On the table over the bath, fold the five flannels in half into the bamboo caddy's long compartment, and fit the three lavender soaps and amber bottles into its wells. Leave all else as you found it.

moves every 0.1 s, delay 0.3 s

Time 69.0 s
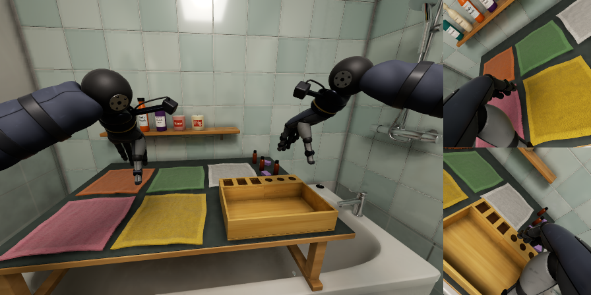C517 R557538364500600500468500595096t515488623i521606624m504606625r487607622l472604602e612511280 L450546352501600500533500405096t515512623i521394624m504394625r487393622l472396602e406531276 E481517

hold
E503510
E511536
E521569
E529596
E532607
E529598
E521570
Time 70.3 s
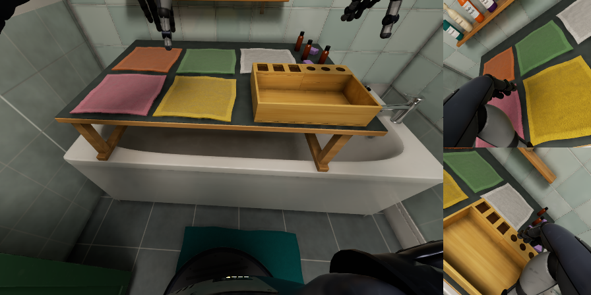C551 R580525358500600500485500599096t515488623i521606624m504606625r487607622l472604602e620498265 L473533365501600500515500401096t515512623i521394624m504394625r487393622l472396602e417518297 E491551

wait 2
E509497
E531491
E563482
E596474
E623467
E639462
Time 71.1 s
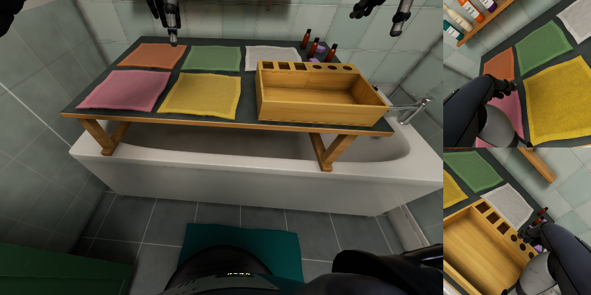C550 R589525352500600500492500600096t515488623i521606624m504606625r487607622l472604602e622499256 L483533366501600500508500400096t515512623i521394624m504394625r487393622l472396602e422518303 E495550

E642461
E632464
E611470
E579479
hold
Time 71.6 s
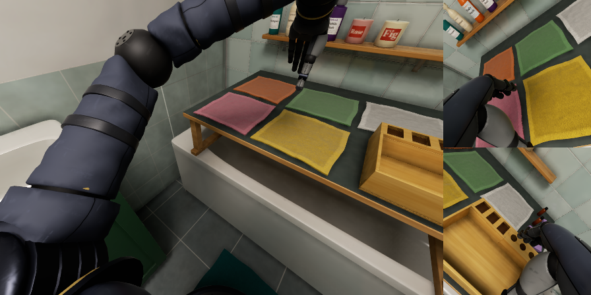C539 R646529268500600500557500582096t515488623i521606624m504606625r487607622l472604602e611502174 L573537347501600500443500418096t515512623i521394624m504394625r487393622l472396602e486522337 E535540

hold
hold
hold
hold
hold
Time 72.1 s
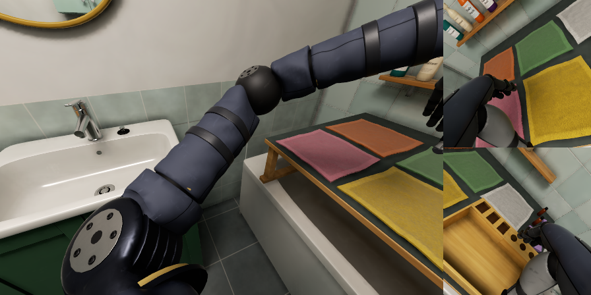C534 R651531217500600500581500558096t515488623i521606624m504606625r487607622l472604602e586504140 L609539315500600499419500441096t515512623i521394624m504394625r487393622l472396602e523524335 E554535

hold
E495500
E476501
E446504
E413507
E385509
E367511
E364511
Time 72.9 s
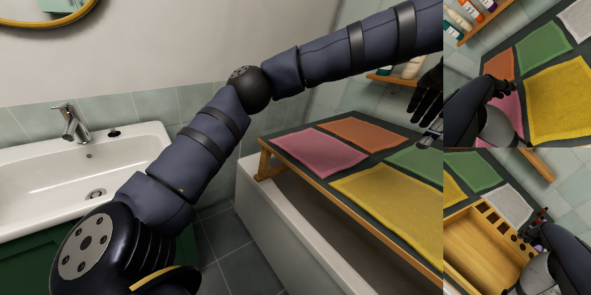C535 R651531236500600500573500568096t515488623i521606624m504606625r487607622l472604602e597504152 L596538329500600499427500431096t515512623i521394624m504394625r487393622l472396602e509523337 E547535

E374510
E398508
E432505
hold
hold
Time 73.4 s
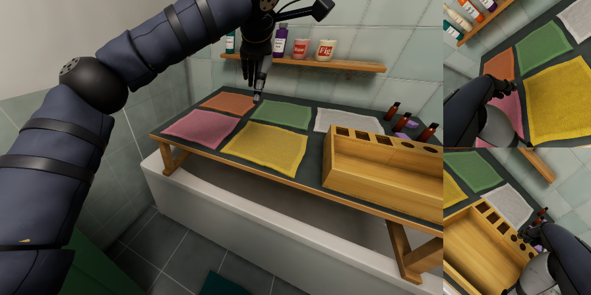C538 R612530329500600500513500599096t515488623i521606624m504606625r487607622l472604602e624503229 L511537365501600500488500401096t515512623i521394624m504394625r487393622l472396602e438522316 E507538

hold
hold
hold
hold
hold
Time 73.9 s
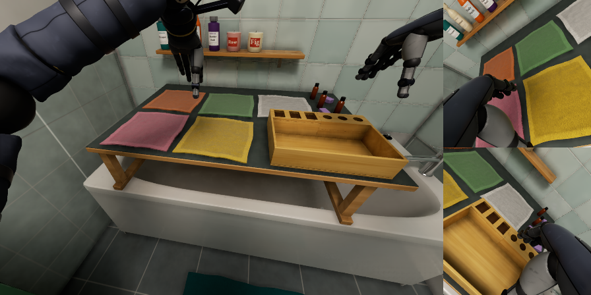C539 R593530347500600500495500600096t515488623i521606624m504606625r487607622l472604602e622503250 L487537364501600500505500400096t515512623i521394624m504394625r487393622l472396602e424522303 E497539

B505500494
B516500480
R501501501 L501501502 B530499461
B540498447
R503503503 B545498441
L502500500 B544498445
B537498454
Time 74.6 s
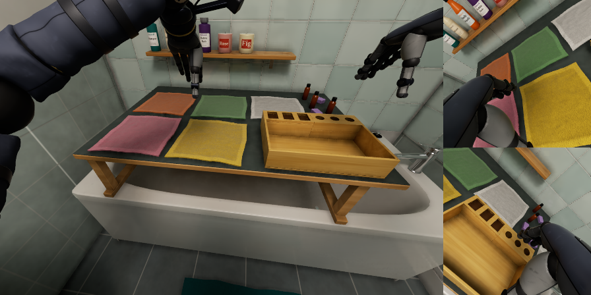C538 R593529346500600500495500600096t515488623i521606624m504606625r487607622l472604602e624503251 L487537365501600500505500400096t515512623i521394624m504394625r487393622l472396602e426522308 E497539

B524499469
R499498498
R497497497 L497498496
R497497497
hold
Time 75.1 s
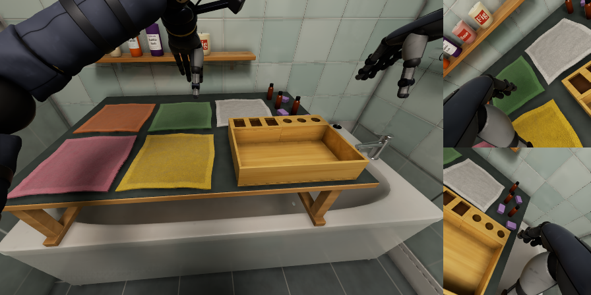C539 R593530346500600499495501600096t515488623i521606624m504606625r487607622l472604602e622503249 L487537364500600499505499400096t515512623i521394624m504394625r487393622l472396602e424522302 E497539

hold
hold
hold
hold
hold
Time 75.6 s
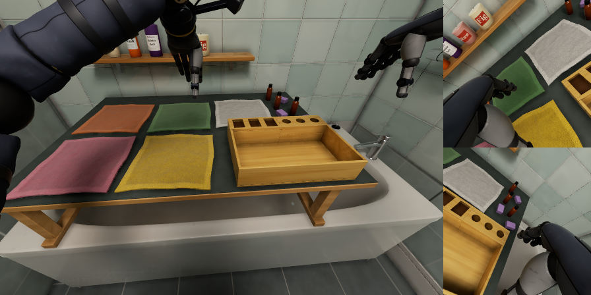C539 R593530347500600500495500600096t515488623i521606624m504606625r487607622l472604602e622503250 L487537364501600500505500400096t515512623i521394624m504394625r487393622l472396602e423522303 E497539

hold
R500499500 L500499500
R500494499e500495500 L500494499e500495500
R500487500e500487500 L500487500e500487500
R500479500e500480500 L500480500e500480500
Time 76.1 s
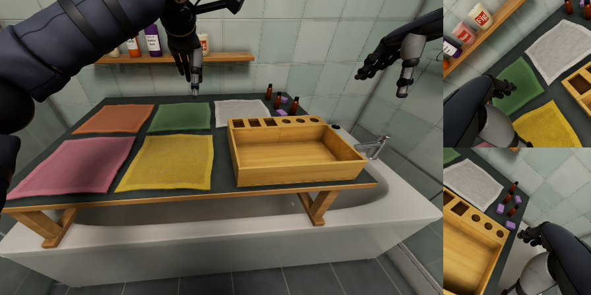C539 R593530347500600500495500600096t515488623i521606624m504606625r487607622l472604602e622503250 L487537364501600500505500400096t515512623i521394624m504394625r487393622l472396602e424522303 E497539

R500475500e499477500 L500475499e501477500
R499474499e498477500 L500473499e502476499
R499478499e499480500 L500478500e501479500
R500480500e500481500 L500481500e500481500
R500482501e501481500 L500482500e499482500
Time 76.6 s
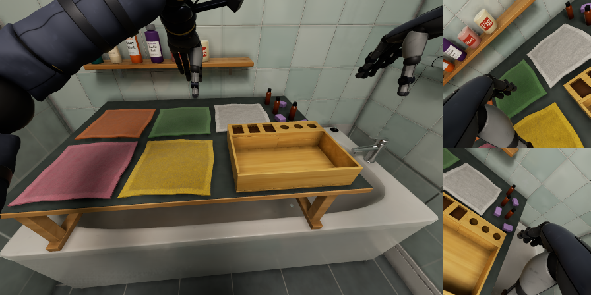C539 R593528347500600500495500600096t515488623i521606624m504606625r487607622l472604602e622502251 L487536364501600500505500400096t515512623i521394624m504394625r487393622l472396602e424522303 E497539

R500485500e502481500 L500485500e498482501
R500491500e502487499 L499492500e497488501
R500497500
hold
hold
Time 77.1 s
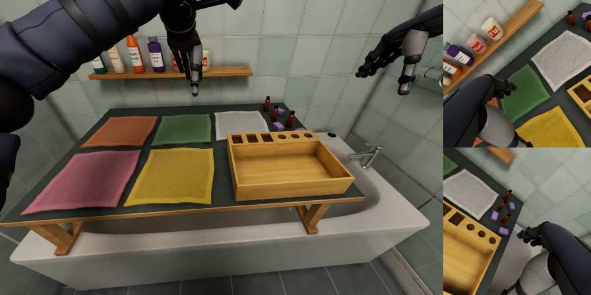C539 R593529347500600500495500600096t515488623i521606624m504606625r487607622l472604602e622502251 L487537364501600500505500400096t515512623i521394624m504394625r487393622l472396602e424522303 E497539

hold
Lt500499500i500501500m500501500r500501500
L495502499
L488507498500501500500t500498501i500502501m500503500r500503500l500502501
L480512496500502500500m500502500r500502500
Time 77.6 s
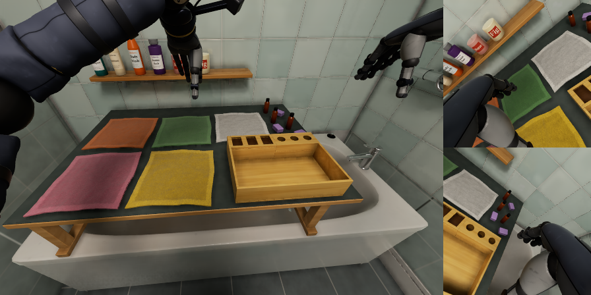C539 R593530347500600500495500600096t515488623i521606624m504606625r487607622l472604602e622503250 L487537364501600500505500400096t515512623i521394624m504394625r487393622l472396602e423522303 E497539

L473516495500502500500t500497501i500504501m500504500r500504500l500502501
L469521494500503500500t500493502i500504501m500501500l500502501
L467524493500504500500t500495500i500504500m500503500r500503500l500500501
L468526493500504500500t500495501i500502500m500501500r500503500l500503502
L469527493499503500500t500489501i500505501m500504500r500505500l500505502
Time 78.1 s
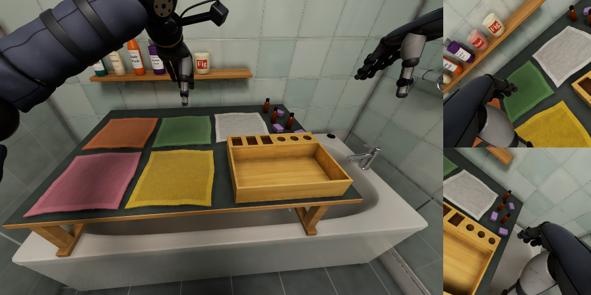C539 R593530347500600500495500600096t515488623i521606624m504606625r487607622l472604602e622503250 L477543362500600500503500400095t515509624i521399625m504398625r488398622l472398603e411529300 E497539

L470529494499503500500t500498500i500503500m500505500l500503502e470518483
L472529494500503500500i500501500m500501500r500504500l500503501e473515482
L474530494500503500500t500491500i500505500m500503500r500503500l500503501
L476531494500503500500t500499499i500503499m500505500r500505500l501505502
L478532495500503500500t500500499
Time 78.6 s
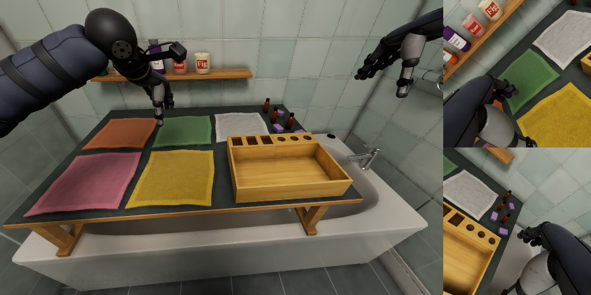C539 R593530347500600500495500600096t515488623i521606624m504606625r487607622l472604602e622503250 L460558359501600500496500400080t515499625i521405626m504403625r488404622l472403606e393539292 E497539

L480532495500503500500t499500499i500503499m500505500r500505500l500505502
L481533495500504500500t500497500i500505500m500505500r500504500
L482535495500504500500t500496500i500507500m500505500r500505500l500505501
L484537495500503500500t500496500m500505500r500505500
L486537495500503500500t500496500i500505500m500505500r500505500l500504500
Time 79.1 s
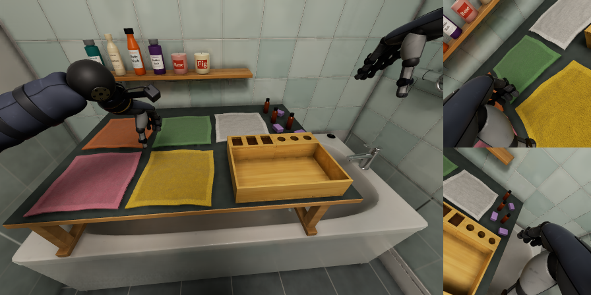C539 R593529347500600500495500600096t515488623i521606624m504606625r487607622l472604602e622503250 L448576356500600501490501401072t515496624i521410625m504409625r488410622l472409609e382550282 E497539

L488535496499503500500t500496500m500505500r500504500l500503500e490510485
L490531497t500496500i500504500m500505500r500503500l500503500
L493523498500501500500t500498500i500502500m500501500
L496516498t500492500i500505500m500502500
L498508499500501500500t500498500i500501500
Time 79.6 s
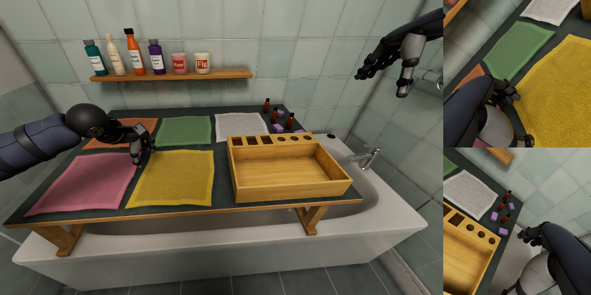C539 R593530347500600500495500600096t515488623i521606624m504606625r487607622l472604602e623503250 L440596353500600500484500401058t515490625i521418625m504417625r488418622l473416609e377557274 E497539

Lt500496500i500502500m500502500
Lt500502500i500498500
hold
hold
R502500499
